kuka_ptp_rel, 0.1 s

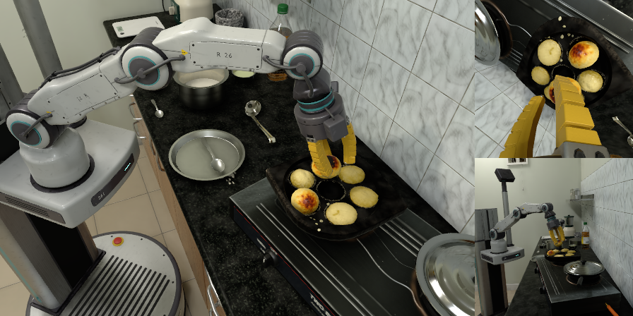R joints -10 53 37 68 90, 696 118 242, 37 7 -93, -91 -17 -38, 35. Torso joints 482. Camera 707 -460 758, -26 68 -68, 93 36 1

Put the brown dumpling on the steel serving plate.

PTP_REL {A1 -0.45, A2 -2.11, A3 4.12, A4 -1.45, A5 0.00}
GRIP(31.6)
